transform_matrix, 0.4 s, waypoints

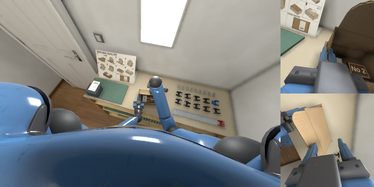R 493 -34 1078, 36 -1 -93, 93 -7 36, 64. L 472 76 936, 97 9 -22, 11 -99 6, 6. Base. Head 9 63. Camera 93 10 1751, 45 7 -89, 15 -99 0
right matrix: 0.069 0.932 0.356 0.493 0.997 -0.071 -0.007 -0.034 0.019 0.356 -0.934 1.078; gripper: 0.064
left matrix: 0.210 0.107 0.972 0.472 0.080 -0.993 0.092 0.076 0.974 0.059 -0.217 0.936; gripper: 0.006
base: 0.000 0.000 0.000
head: 0.151 1.099

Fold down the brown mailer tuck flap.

right matrix: -0.034 0.971 0.236 0.477 0.999 0.033 0.009 -0.022 0.001 0.236 -0.972 1.052
left matrix: 0.213 0.108 0.971 0.473 0.081 -0.992 0.093 0.076 0.974 0.059 -0.220 0.935; gripper: 0.000
